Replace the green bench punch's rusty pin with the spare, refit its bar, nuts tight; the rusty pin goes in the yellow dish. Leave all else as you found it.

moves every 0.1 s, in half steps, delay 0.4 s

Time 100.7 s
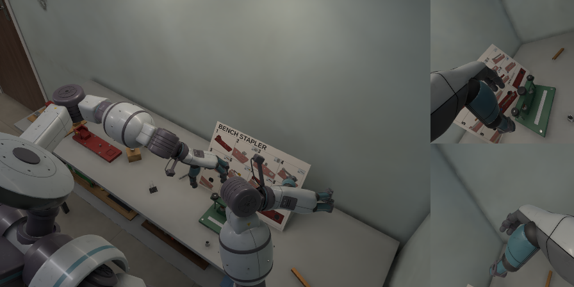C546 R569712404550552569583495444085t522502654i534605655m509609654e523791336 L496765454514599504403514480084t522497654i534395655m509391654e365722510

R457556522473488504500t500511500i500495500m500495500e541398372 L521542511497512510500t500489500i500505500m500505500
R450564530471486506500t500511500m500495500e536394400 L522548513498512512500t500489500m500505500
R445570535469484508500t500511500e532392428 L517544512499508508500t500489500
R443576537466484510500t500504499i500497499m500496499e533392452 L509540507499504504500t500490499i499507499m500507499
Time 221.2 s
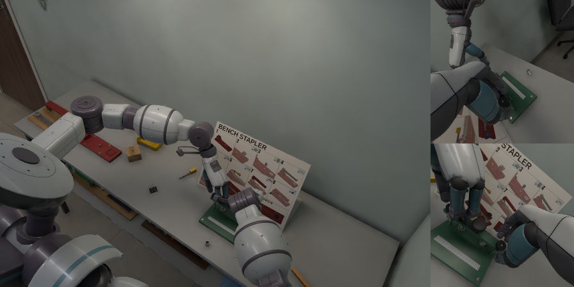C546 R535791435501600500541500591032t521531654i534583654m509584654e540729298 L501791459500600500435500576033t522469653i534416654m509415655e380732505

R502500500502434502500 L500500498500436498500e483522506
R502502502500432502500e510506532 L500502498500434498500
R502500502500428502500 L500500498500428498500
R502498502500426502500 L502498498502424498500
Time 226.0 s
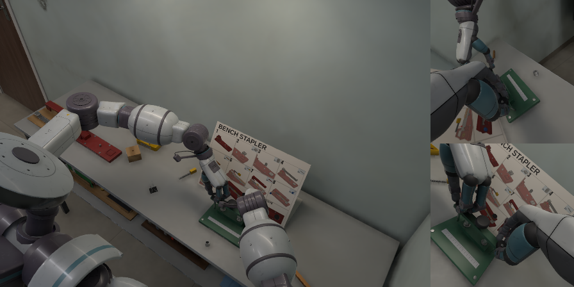C546 R535791435500600501538499593017t524538653i534575654m508576655e539728295 L501792458501600500432501573019t522462653i533423654m509422655e376729507

R500500500498586500500 L502500498502586502500
R500500500498570500500 L502498498502570502500
R500500498498550500500 L503498496502550502500
R501500496496526499500t500514496i499497499m499487494 L503498496502526502500t497486496i500505498m500507497
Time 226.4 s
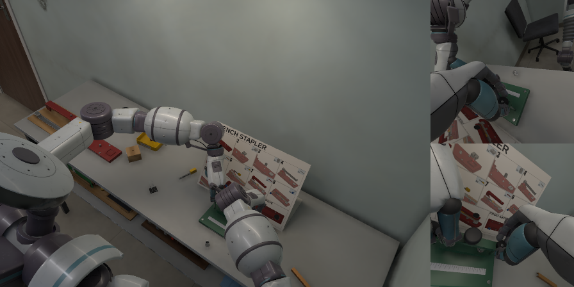C546 R534791435501600501583499556018t523538653i534575654m509578655e542731305 L501792459501600499485501599018t522462653i533423654m509422655e389735501

hold
hold
Rt500512497i500498499m499487495 Lt498488497i499504499m500506498
R501498496500498500500t500505499i500499500m500495498 L501498496500498502500t499495499i500501500m500503499
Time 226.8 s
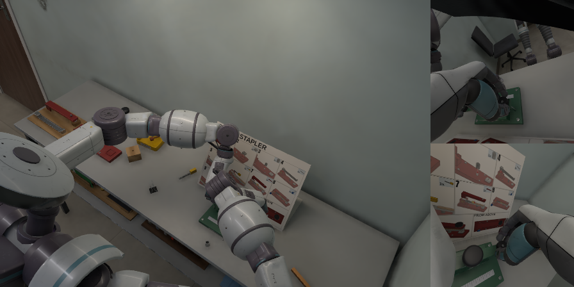C546 R535791436501600502599499515019t522538653i533575654m510581657e544735320 L501792459501600499528501596019t522462653i533423654m509422655e403735493

R501498496500496500500t500499500i499500500m499500500 L501498496500496502500t501500500i500499500m499500500e498492502
R501498496500490502500i500501500m500501500 L501498496500490500500t500501500m500499500
R501498496500472502500m500502500e499484466 L500498498500472500500i500499500
R501498496500448502500t499499500i500501500 L500498500500450500500t499500500i500498500m500498500
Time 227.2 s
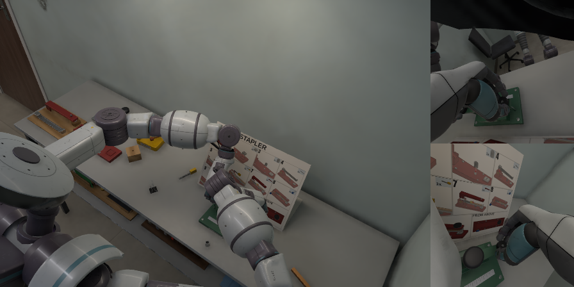C546 R535791436501600500599499514020t522538653i533575654m510581657e544735322 L501792459500600499529501596019t522462653i534424654m509422655e404735492

R498498498500420502500t499498500i500502500m500503500 L498498500500424500500t499501499i500497500m500497500e424502542
R500498498500402502500t499495500i500506500m500505500 L498496500498404498500t500505499i500494500m500495500
R500496498502400502500i500507500m499503499 L498496500498400498500t500505499e399486549
R500498498504404503500t500498500i500505500m499501498 L498498500499406496500t500503500
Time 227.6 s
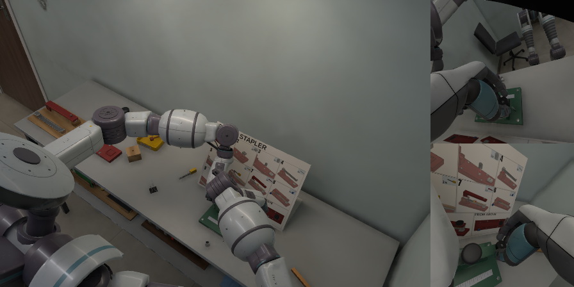C546 R535791435501600500597499526024t522535653i534577654m510582657e544734319 L501792458500600500516500599022t522464654i534422654m509421655e402734494

R500498500506412503500m500499498 L500498500499416496500e425462532
R502498500506420503500m500499499 L498500500499424496500
R502498500504428503500m500499500 L498500500498430498500
R504498501504430503500 L498500500498432498500e470442510
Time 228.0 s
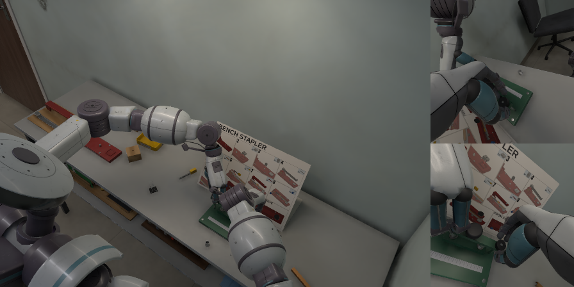C546 R535791435501600499562500578033t521531653i534583654m509586656e541730303 L501791458499600500454499589032t522469653i534416654m509416655e386733502

R502498502504432503500 L500500500498434498500e481448506
R504498503502434502500 L500498498500436498500e485490504
R502500502502434502500 L500500498500436498500e487544504
R502500502502428502500e511506538 L500502500500430498500e498564500
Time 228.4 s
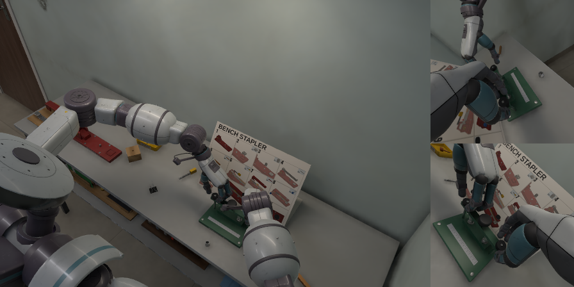C546 R535791435501600500513500599033t521531653i534584654m509585655e539729295 L501791458500600500416500554033t522469653i534416654m509416655e374725507

R501500504502422502500 L502502502500422498500
R503496504502416500500 L502498500502416500500
R502500502500408500500 L503500496502408500500
R502500502500400502500e517516601 L503502496502400500500e576510472
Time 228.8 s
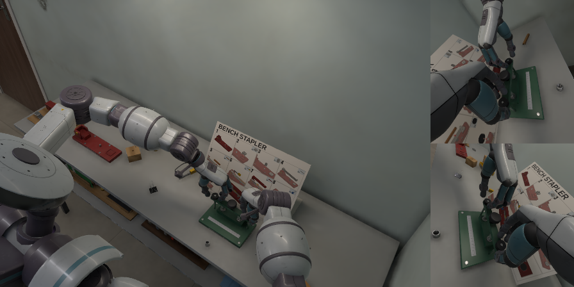C546 R535791434500600500468500595032t521531653i534584654m509585655e540729298 L501791458501600500401501511033t522469653i534416654m509416655e371722508

R501500504500392502500 L504502499504394501500
R501500506500390502500e508508620 L504500503504390501500e607510452
R501502506500390500500 L502502500504388503500e608518444
R499502506500394500500 L502502498504394503500e607482442
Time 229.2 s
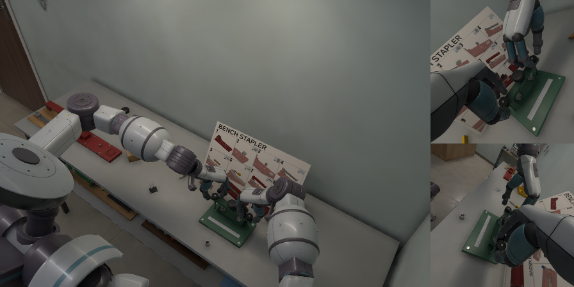C546 R535791434500600501420500560032t521532653i534584654m509585655e543732310 L501791458501600499412500452033t522469653i534416654m509416655e376729507

R499502504498410500500 L501502496503412504500e592442448
R499500504498432500500 L500498500504434503500e568422459
R500500502498462498500 L500496502502462502500
Le518480488
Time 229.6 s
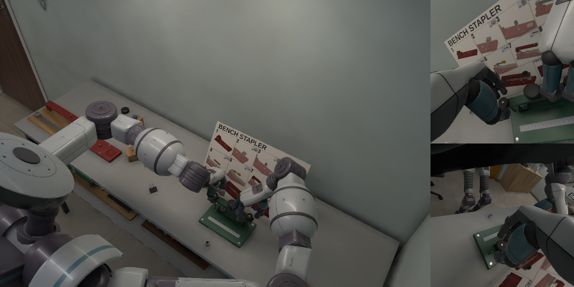C546 R535791435499600501401499488032t521532653i534584654m509585655e545734332 L501792458501600499469500405033t522469653i534416654m509416655e394732499

hold
R500500502500500500500
Rt500501500m500499500 L500500498t500499500i500499501m500501500
R500498500t500505500i500497500m500496500 Lt500495500i500502501m500504500
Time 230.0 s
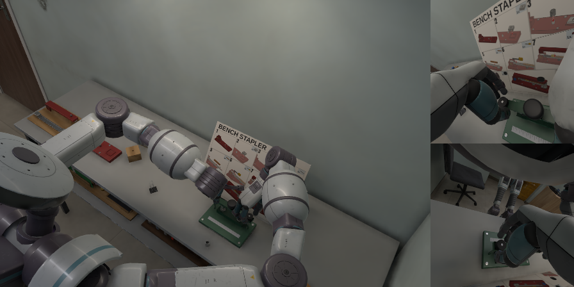C546 R535792435499600500413499450032t521532653i534584654m509585655e544734345 L502792458501600500508500400033t522469653i534416654m509416655e408722491

R498498502t500506500i500496500m500495500 Lt500494500i499504500m500505500e504482497
R498498502500502500500t500505500i500496500m500500499 Li499506500m500505500e504474497
Rt500505500i500496500m500502500 L500498500500502500500t500496500i500506500m500505500e503466496
R500500500500502500500t499500500i500496500 Lt500496500i500505500m500505500e498478500
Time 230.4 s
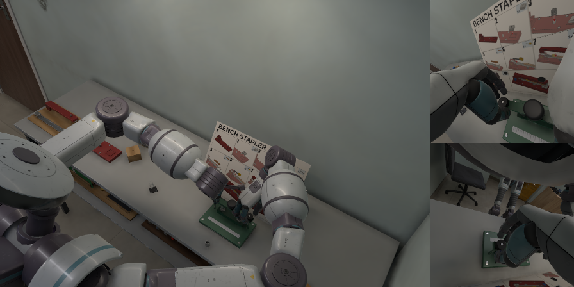C546 R535792435499600499413499450032t521532653i534584654m509584655e544734345 L502792458500600501508501400032t522468653i534415655m509416655e408721490

R500500500500504500500i500496500 L500498502500504500500t499501500i500506500m501500500
R500502498500516500500t500505498i500498499m500498499 L500502500500514500500t500495499i500503499m500503498
R502500500500532500500t501513496i499496498m500494498 L500502500500532500500t501487496i499506498m500507497
R500500498500554500500t502520494i499493497m500492497 L498502500500554500500t502479493i498509496m499510495
